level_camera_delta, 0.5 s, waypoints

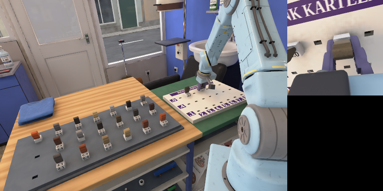R 273 451 850, -10 97 24, 91 -1 40, 25. Base. Camera 495, -5 48 88, 99 10 0

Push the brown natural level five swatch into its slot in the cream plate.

R500507500500500500475 B500500500
